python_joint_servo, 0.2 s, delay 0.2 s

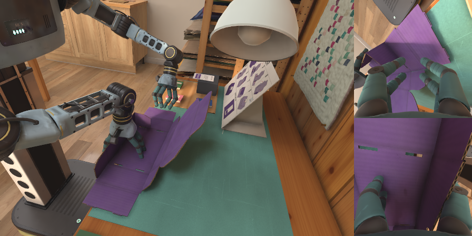R joints 46 21 -80 93 51 -86 -116, 378 -32 722, -4 0 -100, -99 -11 4, 112, tips 19 -66 131, 19 66 131, -19 67 132, -19 -66 131. L joints 30 53 -47 90 90 -70 -111, 449 221 771, -3 -53 -85, 62 65 -43, 28, tips 19 22 131, 19 -22 131, -19 -22 131, -19 22 131. Torso joints 679. Base. Camera 642 -495 1246, -14 79 -59, 97 22 7
right.servo_j([0.806, 0.367, -1.398, 1.625, 0.894, -1.497, -2.033])
right.gripper.move(0.112)
right.move_thumb(0.019, -0.066, 0.131)
right.move_index(0.019, 0.066, 0.131)
right.move_middle(-0.019, 0.067, 0.132)
right.move_ring(-0.019, -0.066, 0.131)
left.servo_j([0.531, 0.932, -0.817, 1.564, 1.568, -1.228, -1.943])
left.gripper.move(0.028)
left.move_thumb(0.019, 0.022, 0.131)
left.move_index(0.019, -0.022, 0.131)
left.move_middle(-0.019, -0.022, 0.131)
left.move_ring(-0.019, 0.022, 0.131)
torso.move(0.679)
base.move(0.000, 0.000, 0.000)

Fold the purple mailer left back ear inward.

right.servo_j([0.807, 0.349, -1.396, 1.579, 0.920, -1.501, -2.062])
right.move_thumb(0.018, -0.064, 0.132)
right.move_index(0.019, 0.064, 0.132)
right.move_middle(-0.019, 0.066, 0.132)
right.move_ring(-0.019, -0.067, 0.131)
left.servo_j([0.816, 0.628, -0.924, 1.026, 1.462, -1.451, -2.646])
left.gripper.move(0.036)
left.move_thumb(0.019, 0.025, 0.131)
left.move_index(0.019, -0.026, 0.131)
left.move_middle(-0.019, -0.026, 0.131)
left.move_ring(-0.019, 0.026, 0.131)
